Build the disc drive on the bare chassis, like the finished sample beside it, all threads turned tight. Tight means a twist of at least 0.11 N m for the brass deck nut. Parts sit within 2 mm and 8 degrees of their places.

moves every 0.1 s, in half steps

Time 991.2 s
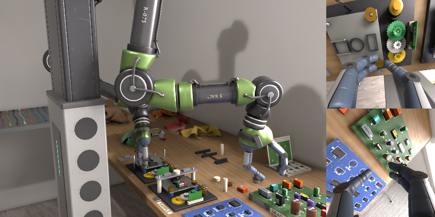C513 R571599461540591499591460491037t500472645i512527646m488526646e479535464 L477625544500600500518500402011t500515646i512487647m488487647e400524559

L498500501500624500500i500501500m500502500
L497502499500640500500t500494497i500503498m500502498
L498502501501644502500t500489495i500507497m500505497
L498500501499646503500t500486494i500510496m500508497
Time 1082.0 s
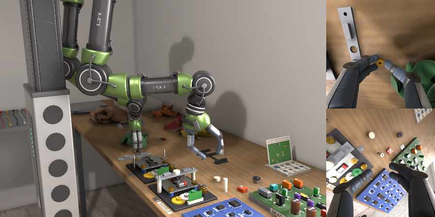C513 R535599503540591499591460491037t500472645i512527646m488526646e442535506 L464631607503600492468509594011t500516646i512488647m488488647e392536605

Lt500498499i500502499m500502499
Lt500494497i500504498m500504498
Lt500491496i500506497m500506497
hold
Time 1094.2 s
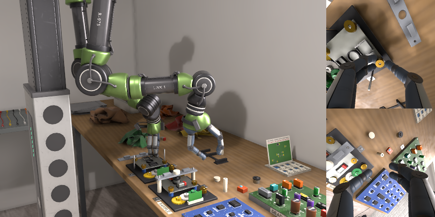C513 R535599503540591499591460491037t500472645i512527646m488526646e442535506 L487625575501600499513501599018t500518645i512483646m488483647e416538600

L497498499501400502500t500495500i500504500m500505500
L497498499501452502500i500504500m500505500
L498498501501522502500t500501500i500504500m500505500
L498500501501582502500t500499499i500500501m500501499
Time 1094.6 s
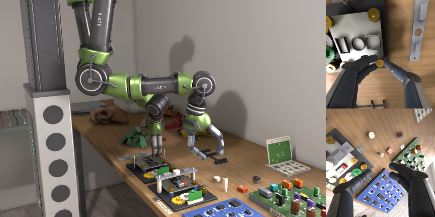C513 R535599503540592499591460491037t500472645i512527646m488526646e442535506 L487624575500600500476500597013t500516646i512486647m488486647e421537597

L498500501500620500500t500493498i500503499m500504499
L498500501500638500500t500488496i500507497m500506497
L500498500500644500500t500486495i500509496m500509497
L500498500499646498500
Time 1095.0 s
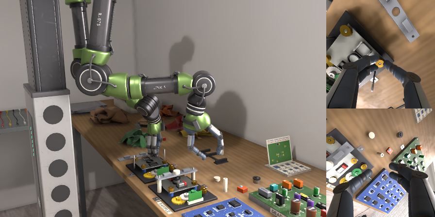C513 R535599503540591499591460491037t500472645i512527646m488526646e443535506 L488625575499600500545501589009t500514645i512488646m488488646e412538602

L499498498499646498500m500509497
L499498498499644498500t500488495
L497498499499632498500
L497498499499616496500
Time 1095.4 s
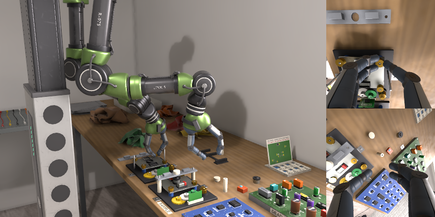C513 R535599503540592499591460491037t500472645i512527646m488526646e443535506 L488625574498600500596502529008t500514645i512489646m488488646e402537608

L497498499499600496500t500490496i500506498m500507497
L499496498499570496500t500496498i500502499m500503499
L498496501499534496500t500501500i500499500m500499500
L498498501499486498500t500502500i500498500m500498500
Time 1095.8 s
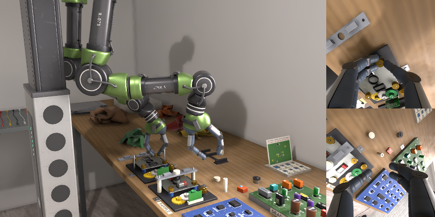C513 R535599503540591499591460491037t500472645i512527646m488526646e443535506 L488624574499600501599501484010t500515645i512488646m488488647e397536609

L498498501499448498500t500503500i500497500m500497500
L498500501499420498500t500503500i500497500m500497500
L498500501499396498500
L501498502499376498500
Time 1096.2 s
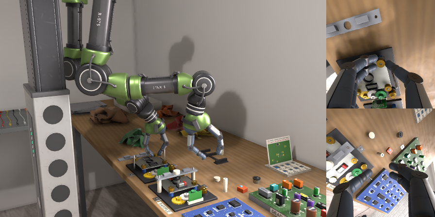C513 R535599503540591499591460491037t500472645i512527646m488526646e442535506 L487625574499600500598501521017t500519645i512485646m488484647e400537609

L501496502501362497500
L500496500501356497500t500499500i500499500m500498500
L500498500502356499500
L499498498502356499500i500498501
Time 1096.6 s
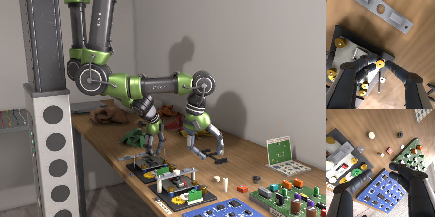C513 R535599503540591499591460491037t500472645i512527646m488526646e442535506 L487624575500600499553501585018t500519645i512484646m488483647e410538603

L497498499503354501500t500501500
L496498500501358502500t500498500i500501500m500503500
L496498500501394502500t500495500i500505500m500505500
L497498499501444502500m500505500
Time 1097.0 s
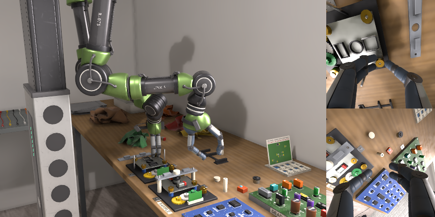C513 R535599503540591499591460491037t500472645i512527646m488526646e442535506 L487624574501600500479500598015t500517646i512484647m488484647e421537597

L498498501501516502500t500499500i500505500m500505500
L500500500501576502500t500499500i500501500m500501500
L498500501500618500500t500494497i500503498m500504498
L498500501500636500500t500489495i500507497m500506497
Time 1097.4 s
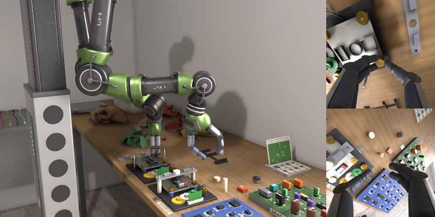C513 R535599503540592499591460491037t500472645i512527646m488526646e442535506 L488625574500600500505500600012t500516646i512487647m488487647e418537598

L500498500500644500500t500486494i500509496m500509496
L500498500500646500500
L499496498499646498500
L499496498499644498500
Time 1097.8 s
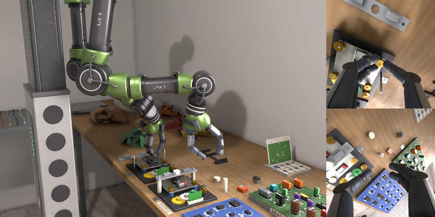C513 R535599503540592499591460491037t500472645i512527646m488526646e443535506 L488625575498600500576502565008t500514645i512489646m488488646e407538605

L499496498499632496500
L497496499499616496500
L497496499499602496500
L499496498499576496500
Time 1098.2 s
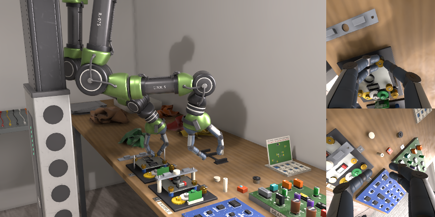C513 R535599503540592499591460491037t500472645i512527646m488526646e443535506 L488625574498600501600502500008t500514645i512489646m488488646e399537609

L500496500499544496500
hold
hold
hold
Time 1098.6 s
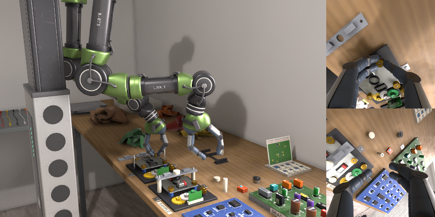C513 R535599503540591499591460491037t500472645i512527646m488526646e442535506 L488625574500600501598500481008t500514645i512489646m488488646e397536608

Lt500489496i500506498
Lt500494498i500503499m500505498
L498498501500496500500t500499500i500501500m500501500
L498498501500486500500t500501500i500499500m500499500
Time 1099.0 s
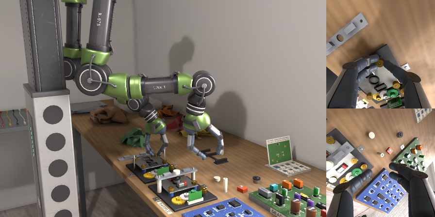C513 R535599503540591499591460491037t500472645i512527646m488526646e442535506 L488624574500600500598500482010t500515645i512488646m488487647e397536608

L496498501500460500500t500502500i500498500m500498500
L496498501500432500500t500503499i500497499m500497499
L498500501500410500500
L498500501499388498500
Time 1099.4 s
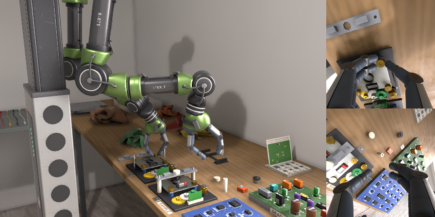C513 R535599503540591499591460491037t500472645i512527646m488526646e442535506 L487625574499600500598501520016t500518645i512485645m488484646e399537609

L501498502501370497500i500499500
L500498500501360497500
L500496500501356497500
L498498501502354499500t500500501i500498501m500499501
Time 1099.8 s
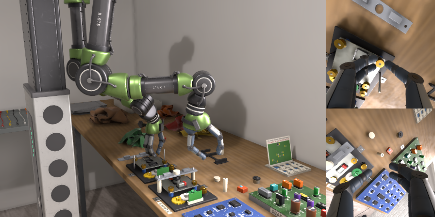C513 R535599503540591499591460491037t500472645i512527646m488526646e442535506 L487625575500600499555501583017t500518644i512485645m488484646e408538604

L497498499503354501500
L497498499503354501500t500501501i500498501m500499501
L497498499501370502500t500496500i500503500m500504500
L496498501501414502500i500504500m500505500
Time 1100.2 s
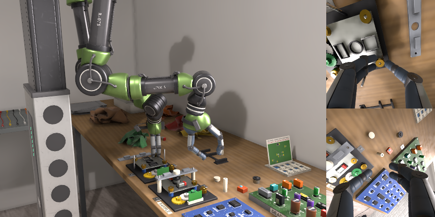C513 R535599503540591499591460491037t500472645i512527646m488526646e442535506 L487624574501600500480500598015t500517645i512484646m488484647e420537598

L496498501501472502500t500495500m500505500
L498498501501542502500t500501500i500501500m500502500
L498500501500596500500t500497498i500502499m500503498
L500500500500628500500t500492496i500506497m500506497
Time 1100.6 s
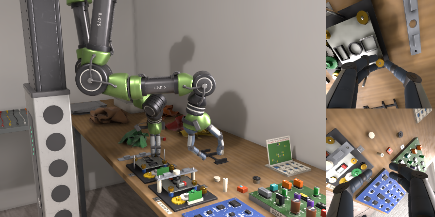C513 R535599503540592499591460491037t500472645i512527646m488526646e442535506 L488625575500600500503500600012t500516645i512486646m488487646e419537598

L498500501500640500500t500487494i500509496m500509496
L500498500500644500500t500489496i500508497
L500498500500646500500
L497496499499646498500i500506498
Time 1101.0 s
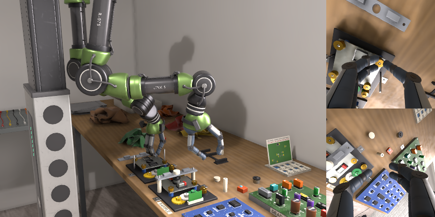C513 R535599503540592499591460491037t500472645i512527646m488526646e443535506 L488625575498600500575502566008t500514644i512488645m488488646e408538604

L497498499499642498500
L497498499499626496500
L497498499499610496500
L498496501498592494500t500492498i500504499m500504499
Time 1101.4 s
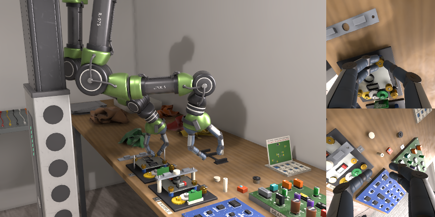C513 R535599503540592499591460491037t500472645i512527646m488526646e443535506 L488625574498600501600502502008t500514644i512488645m488489645e400537608

L500496500499560496500t500498500i500501500m500501500
L498498501499522496500t500501500i500499500m500499500
L498498501499474498500t500502500i500498500m500498500
L496500501500438500500t500502499
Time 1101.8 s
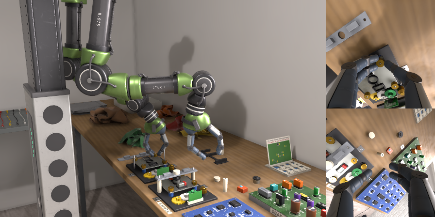C513 R535599503540591499591460491037t500472645i512527646m488526646e442535506 L488624574499600500600501493013t500517645i512487646m488487646e397536609

L498500501500412500500
L501500502499390498500
L501498502501372497500
L500496500501360497500
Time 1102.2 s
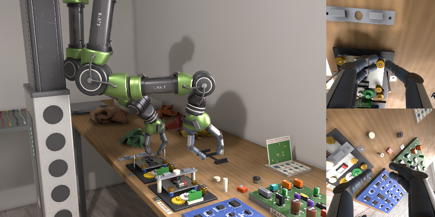C513 R535599503540591499591460491037t500472645i512527646m488526646e442535506 L487625575499600499585501553015t500518644i512486646m488485646e403537607

L500496500501356497500m500500499
L498498501502354499500
L497498499502354499500
L497498499503354501500
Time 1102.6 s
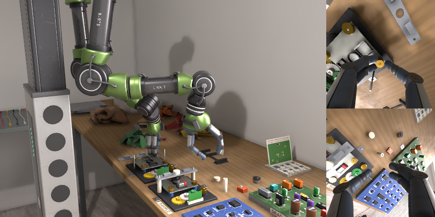C513 R535599503540591499591460491037t500472645i512527646m488526646e442535506 L487625575501600499519501598015t500517644i512486646m488485645e414538601

L497498499503366501500t500498501i500503501m500498501
L498498501501410502500
L498498501501466502500t500498501i500503501
L498498501501536502500t500499499i500501499m500502500
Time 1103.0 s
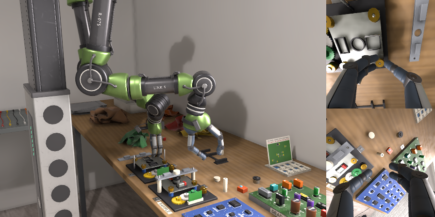C513 R535599503540592499591460491037t500472645i512527646m488526646e442535506 L487624575500600500474500596014t500516645i512487647m488483646e422537597

L500500500500590500500t500494497i500505497m500506498
L500500500500626500500t500489495i500508496m500509497
L501498502500640500500t500494497i500504498m500505498
L500498500500644500500t500495498m500502499
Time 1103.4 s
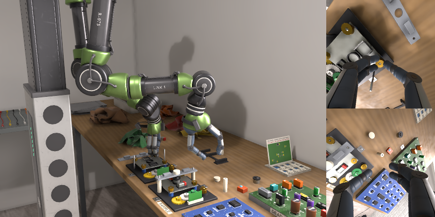C513 R535599503540591499591460491037t500472645i512527646m488526646e442535506 L488625575499600500540501592009t500515644i512489645m488487645e414538601

L500498500500644500500t500494498i500504498m500503499
L500498500499644498500t500495498m500503499
L499498498499642498500t500494498i500505498m500504499
L499498498499628496500t500492497i500506498m500505498
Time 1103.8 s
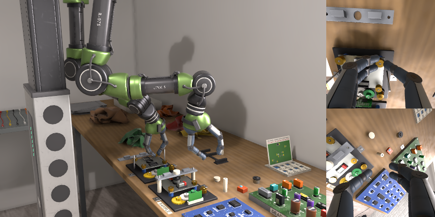C513 R535599503540591499591460491037t500472645i512527646m488526646e443535506 L488625574498600500594502533009t500515644i512489645m488488645e403537607

L497498499499612496500
L499496498499594496500t500493498i500504499m500503499
L500496500499562496500t500498500i500501500m500501500
L500498500499524496500t500501500i500499500m500499500
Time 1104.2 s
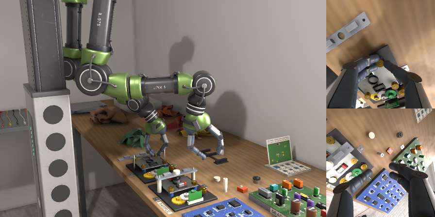C513 R535599503540591499591460491037t500472645i512527646m488526646e443535506 L488624574499600500599501485010t500515644i512488646m488487646e398536609

L498498501499478498500t500502500i500499500m500499500
L498500501500442500500i500499499
L498500501500414500500
L498500501500392500500
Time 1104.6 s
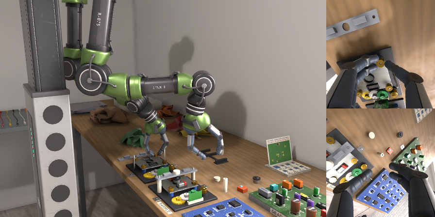C513 R535599503540591499591460491037t500472645i512527646m488526646e442535506 L488625574499600500599501517014t500518645i512487645m488486646e399537609

L499498503499374498500
L501498502501362497500
L500498500501356497500t500498499
L500498500502354499500t500499499
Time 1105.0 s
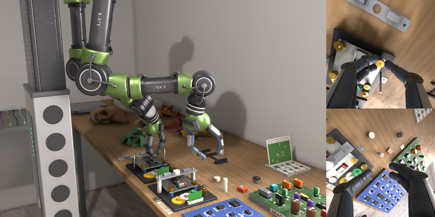C513 R535599503540591499591460491037t500472645i512527646m488526646e442535506 L487625575500600499559501581013t500517644i512487645m488486646e408538605

L497498499502354499500
L497498499503354501500m500501499
L496498500503362501500t500500502i500496502m500498501
L496496501501404502500t500499502
